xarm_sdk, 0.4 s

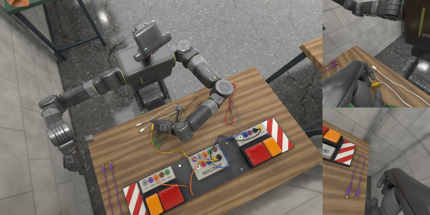R 422 -470 1042, 0 0 -100, 92 -38 0, 15, tips 17 26 107, 17 68 108, 6 43 74, -10 40 66, -22 39 59. L 368 -56 949, -34 16 -93, 41 91 0, 15, tips 17 -26 107, 17 -68 107, 6 -43 74, -10 -40 66, -21 -39 59. Base. Camera 554 -107 1781, -30 9 -95, 40 91 -4
right.set_servo_cartesian([422.2, -469.7, 1041.9, -179.8, 0.1, 67.4])
right.set_gripper_position(130)
right.move_thumb(17.2, 25.9, 106.5)
right.move_index(17.1, 68.0, 107.8)
right.move_middle(6.3, 43.1, 74.3)
right.move_ring(-9.8, 40.1, 66.0)
right.move_little(-21.6, 38.9, 59.4)
left.set_servo_cartesian([368.2, -56.1, 948.9, 179.8, -22.0, 156.1])
left.set_gripper_position(132)
left.move_thumb(17.2, -25.9, 106.7)
left.move_index(17.1, -68.5, 107.4)
left.move_middle(6.3, -43.2, 74.4)
left.move_ring(-9.6, -40.4, 66.0)
left.move_little(-21.0, -38.9, 59.4)
base.move(0.0, 0.0, 0.0)

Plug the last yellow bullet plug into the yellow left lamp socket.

right.set_servo_cartesian([422.2, -469.5, 1041.7, -179.9, 0.1, 67.4])
right.set_gripper_position(131)
right.move_thumb(17.3, 25.3, 106.7)
right.move_index(17.0, 68.0, 107.8)
right.move_middle(6.3, 43.1, 74.2)
right.move_ring(-9.9, 40.1, 65.7)
right.move_little(-21.2, 38.8, 58.5)
left.set_servo_cartesian([361.0, -118.8, 876.0, 179.7, -22.9, 152.2])
left.set_gripper_position(133)
left.move_thumb(17.3, -26.0, 106.7)
left.move_index(17.1, -68.9, 107.6)
left.move_middle(6.3, -43.2, 74.5)
left.move_ring(-9.6, -40.0, 65.3)
left.move_little(-21.3, -38.7, 58.6)
base.move(0.0, 0.1, 0.0)
